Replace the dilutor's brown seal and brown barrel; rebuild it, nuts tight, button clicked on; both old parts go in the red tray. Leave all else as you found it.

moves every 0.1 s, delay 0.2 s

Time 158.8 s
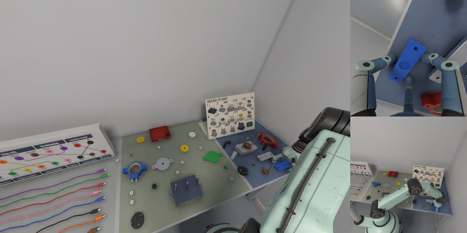C540 R665669339500600500469500595064t500460647i534520647m466520647e608554299

R498473502
R492467511
R483469521
R475475530
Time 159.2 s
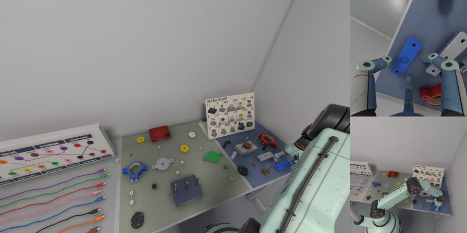C540 R665661340500600500469500595063t500461647i534519647m466520647e607551298

R469480536
R464486537
R461491535
R458495534
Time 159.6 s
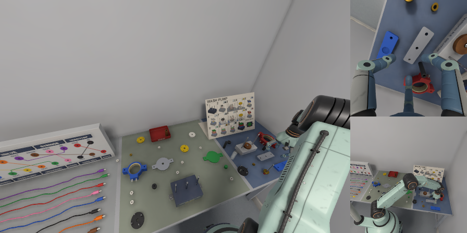C540 R651651355500600500469500595063t500461647i534519647m466520647e596546302

R456498530
R453504520
R455510510
R468513502
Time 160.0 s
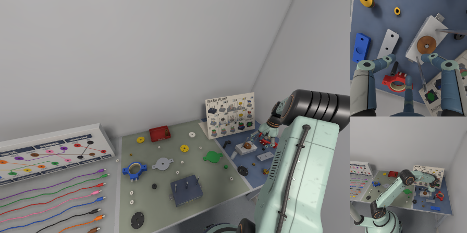C540 R632650367500600500469500595063t500461647i534519647m467520647e586544307

R483515497
R494510497
R499504498
hold
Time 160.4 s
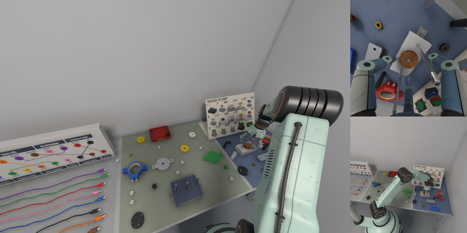C540 R622655367500600500469500595063t500461647i534519647m467520647e582543308

R500500500
Rt500506500i495498500m504497500
R500506500
R500511500t500506500m504497500
R499512500t500506500i496497500m505497500
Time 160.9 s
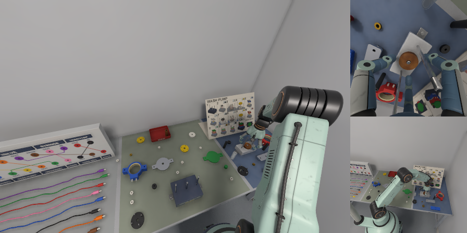C540 R622655367500600500469500595061t500462647i534519647m467520647e582543308

R500510500t500506500i496497500m505497500
R500505500t500506500i496497500m505497500
R500502500t500500499i496498500m501500500
Ri496498500
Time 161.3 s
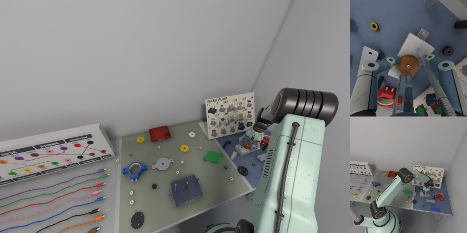C540 R622660367500600500469500595048t500469647i528516647m472516647e583545310

Rt500504499i499500500m502498499
Rt500513497i490494496m512493496
Rt500521493i480489490m522487490
Rt500525489i473485485m529484485
Ri474485486
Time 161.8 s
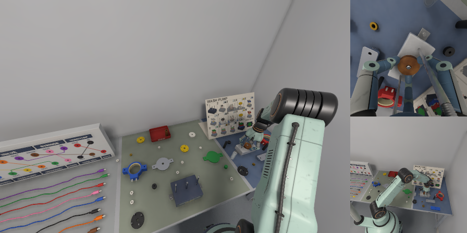C540 R622660367500600500469500595043t500471647i525514646m474515646e583545310

Rt500523490
Rm527483486
R500499501
R500494501
R500488501
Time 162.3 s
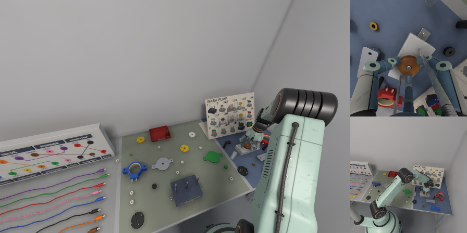C540 R622660367500600500469500595041t500472646i524513646m475515646e583545310

R500483500
R500481500
R500480500
R500479500i474487486m527482485
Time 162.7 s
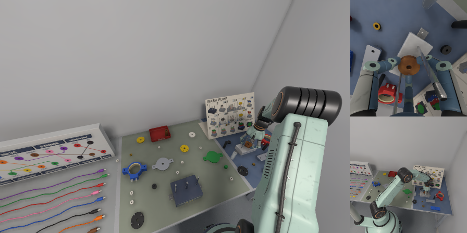C540 R622655367500600500469500595041t500472646i524513646m475516646e582542308

R500469500
R500459500
R500455500
R498458501
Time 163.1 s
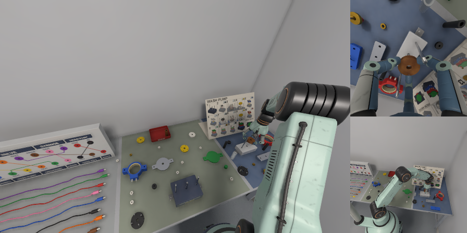C540 R622644367500600500469500595041t500472646i524513646m474516646e580539305

R489468503
R478478506499499500500
R464486509
R452491512500498500500
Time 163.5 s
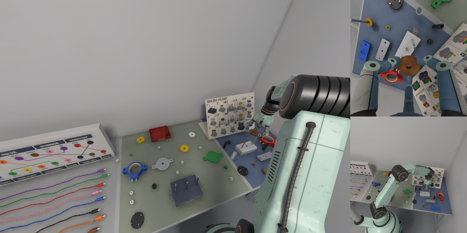C540 R617627368500600500468500595041t500472646i524513646m474516646e575532300

R447494513
R447496513500499500500
R446499513500498501500
R445500513500498501500i473488486
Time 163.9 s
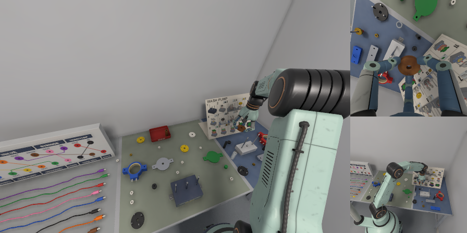C540 R598624372500600500467500594041t500472646i524513646m474516646e567529299

R446501513500498500500
R447502513
R446502513500498501500
R446503513
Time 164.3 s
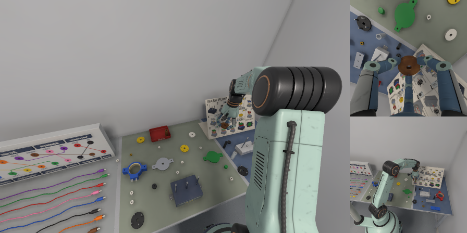C540 R572624379501600500464500593041t500472646i524514646m474515646e556528300

R446505513500498501500
R446506513
R447506513501498500500
R447507513
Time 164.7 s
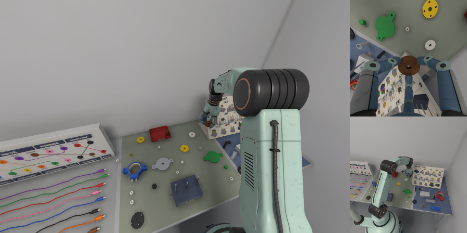C540 R548626384500600499462501592041t500472646i524514646m474515646e547531304

R447508513500499501500
R447509513500498501500
R447510513
R447511513500498500500
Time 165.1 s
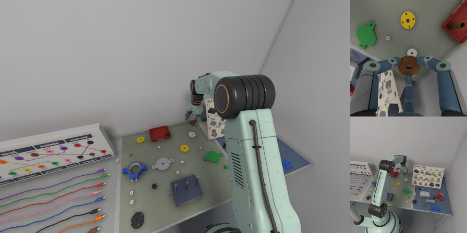C540 R525629390500600500459500591041t500472646i524514646m474515646e537537309

R447513513
R447515513501498501500
R449518512501498501500
R451520512
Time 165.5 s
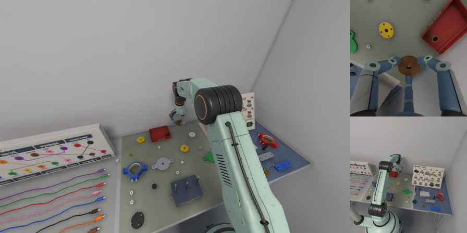C540 R504634394501600499457501591041t500472646i524514646m474515646e529545315

R452523512500498501500
R454527511
R459533510501498500500
R467536508
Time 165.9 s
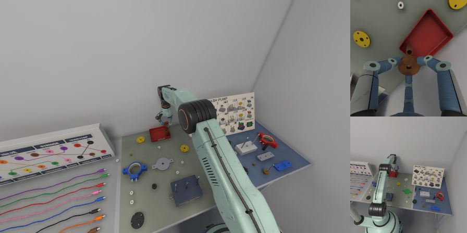C540 R480645400500600499455501589041t500472646i524514646m474515646e515567323

R479533506501499501500
R490526503
R497514501
hold
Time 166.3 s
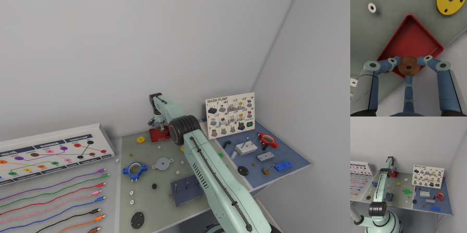C540 R470659402500600500453500588041t500472646i524514646m474515646e509584325

hold
hold
R501508500
R502516500
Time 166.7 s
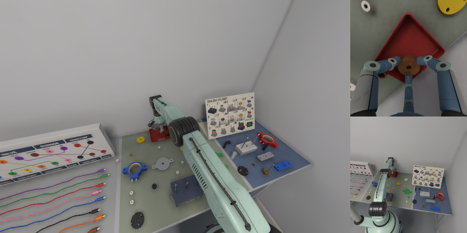C540 R470660402500600500453500588041t500472646i524514646m474515646e509584326

R502518499
R501514499
R501508500
Rt499522491m527481485
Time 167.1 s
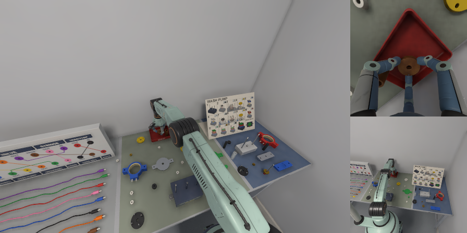C540 R471667402500600500453500588041t500472646i524514646m474515646e509586326

R500500500
hold
hold
R500502500
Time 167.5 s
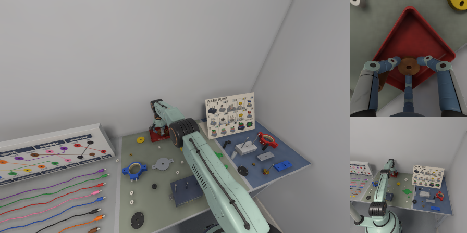C540 R471667402500600500453500588041t500472646i524514646m474515646e509586326

R500504500
R500504500
R500504500500499499500
R500500500500500500500
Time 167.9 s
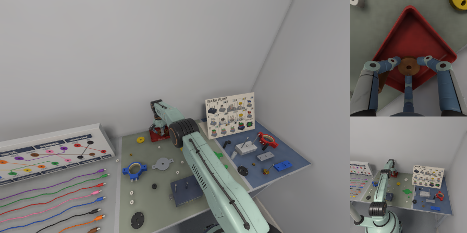C540 R471668402500600500453499588041t500472646i524514646m474515646e509587326

hold
hold
hold
hold
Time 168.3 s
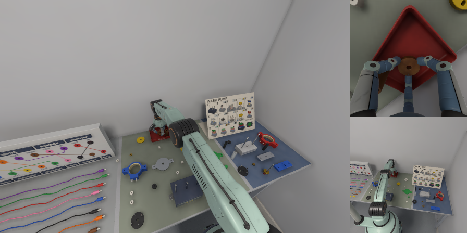C540 R471668402500600500453499588041t500472646i523514646m474515646e509587326

hold
Rt500511496i486493494m515491494
Rt500501500i499500500m501500500
Rt500498500i502501500m498501500
Rt500496500i503502500m497502500
Rt500493500i506503500m495503500
Rt500493500i506503500m494503500
hold
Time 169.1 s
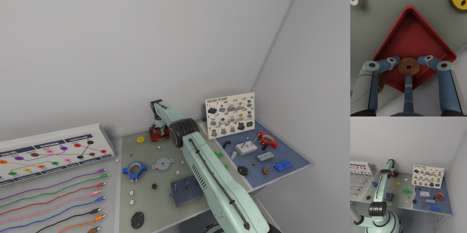C540 R471668402500600500453499588047t500470647i526516646m472516647e509587326

Rt500499500m496502500
Rm497502500
hold
hold
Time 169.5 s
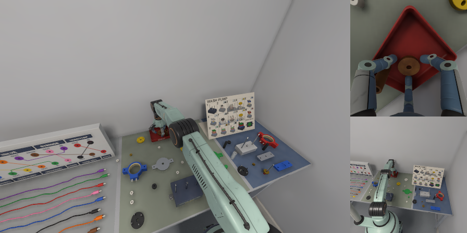C540 R471668402500600500453499588059t500464647i532519646m466520646e509587326

R500486500t500495500i504502500m494503500
R501470500m494503500
R507458499499501500500m499501500
R516453499499503499500m502499500
R530461499500503499500
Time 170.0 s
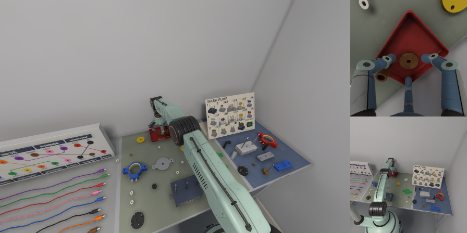C540 R471660402500600500453500588068t500460647i534520646m461522646e509583325

R543472497500503500500
R551486496499504500500
R555497497499504500500
R554507497500503500500
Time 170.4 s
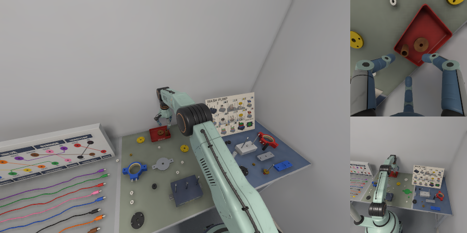C540 R489645401500600500459500591067t500459647i535521646m463521646e519562322

R553512497500503500500
R553517496500504499500
R552521496500504499500
R548524497500503499500
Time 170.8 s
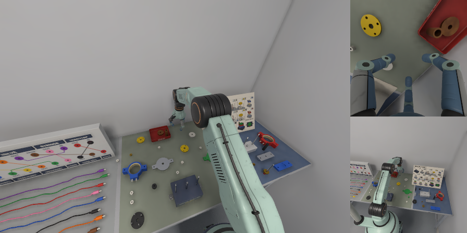C540 R512650400500600500463500593067t500459647i535521646m463521646e531555322

R544526497499503500500
R532523498499503500500
R519518499
R508511499
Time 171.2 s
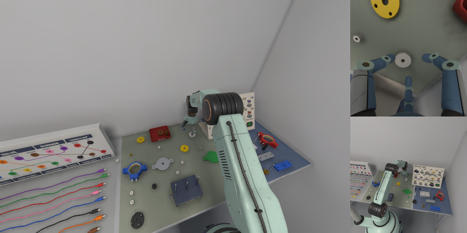C540 R531660399500600499468501595067t500459647i535521646m463521646e539556324

hold
R500500500
hold
R500501500t500505500i496498501m504498500
R500507500
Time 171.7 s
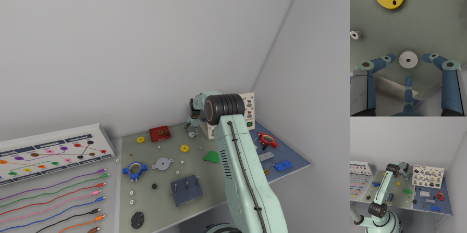C540 R533663399500600499468501595067t500459647i535521646m463521646e540557324

R500513500501501500500t500505500i496498500m504498500
R500514500t500506500i495497500m504497500
R500512500t500506500i495497500m504497500
R500508499t500506500m504497500
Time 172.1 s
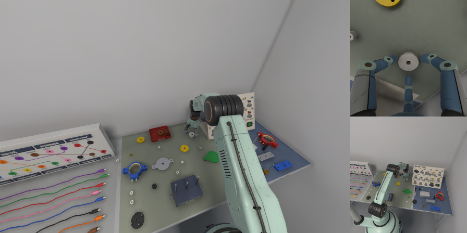C540 R533666399500600500469500595058t500464647i532519647m467519647e540558325

Rt500506500i495497500m504498500
Rt500506500i495497500m504498500
Rt500503500i495497500m504498500
Ri499499499m501500500
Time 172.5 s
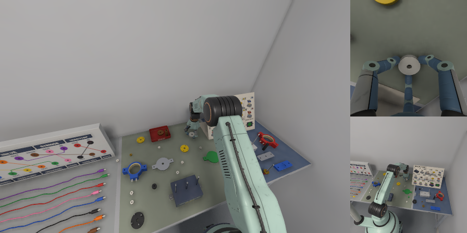C540 R533669398500600500469500595045t500472647i526516647m472516647e540559326

Rt500506498i493495497m506497498
Rt500510496i488492495m511494496
Rt500513495i484490493m515492494
Rm514492495
Rt500511496
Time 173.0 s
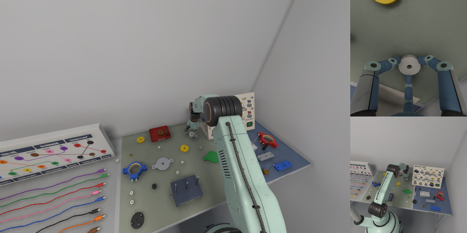C540 R533669398500600500469500595043t500473647i526516647m473516646e540559326

R500498500
R501487499
R505474495
R514467485
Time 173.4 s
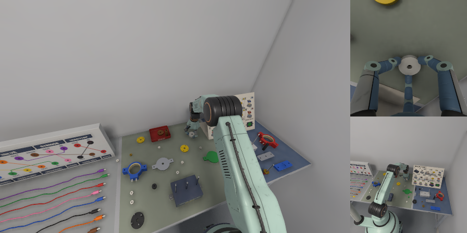C540 R533668398500600500469500595042t500473647i525515647m474515646e540558325

R523465476
R530466471
R533470469
R535474469
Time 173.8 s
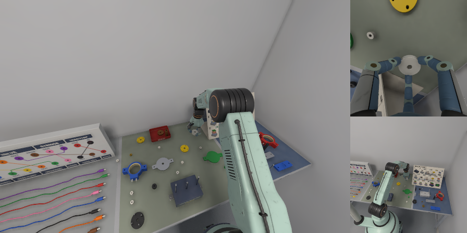C540 R540654391500600501469499595042t500473647i525515647m474515646e544543316

R537475469
R538477470
R539478471
R540479473
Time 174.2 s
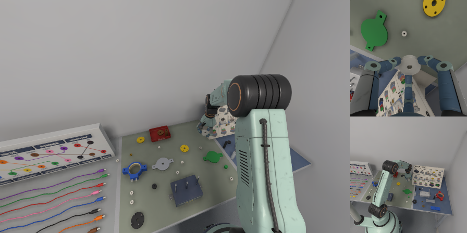C540 R556643378500600501469499595042t500473647i525515647m474515646e551531304

R542479474
R544480476
R545481479
R546482482
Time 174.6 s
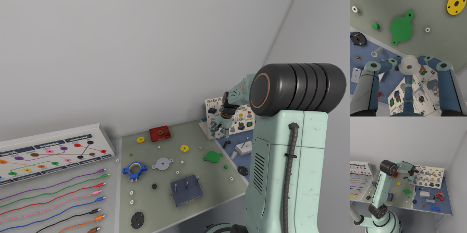C540 R574633366500600501469499595042t500473647i525515647m474515646e557524294

R548484485
R551485491
R551488496
R551493504
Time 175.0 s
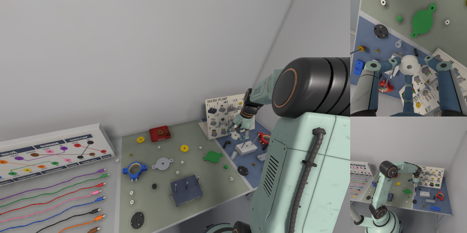C540 R592627359500600501469499595042t500473647i525515647m474515646e561522290

R548501512i486490494m514494495
R541514519
R530526520
R517532514
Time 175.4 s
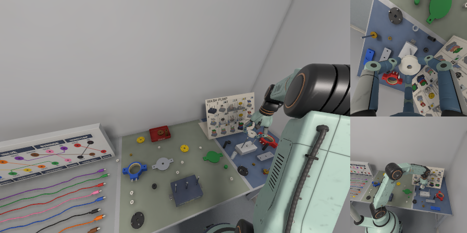C540 R614624361500600500469500595042t500473647i525515647m474515646e571526294

R506533506
R500532501
R499532500
R499531500
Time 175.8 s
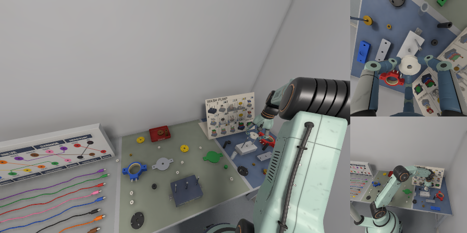C540 R623638366500600500469500595042t500473647i526515647m474515646e579536303

R499530500
R500526500
R500522500
R500512500
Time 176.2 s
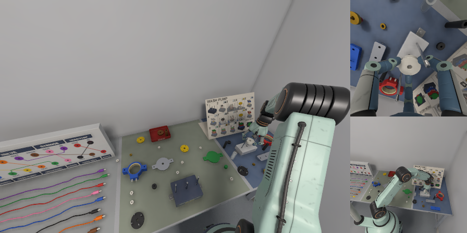C540 R622650366500600500469500595042t500473647i526515647m474515646e581540306

hold
hold
R500500499
R500502499
R500503499
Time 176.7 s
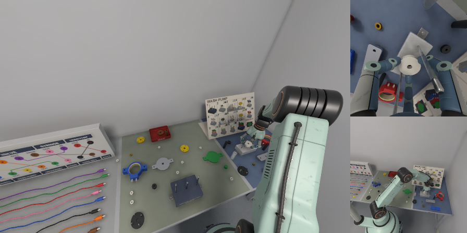C540 R622656367501600500469500595042t500473647i526515647m474515646e582543308

R500504499
R500504500
R500505500
R500506500i485491494m513493495
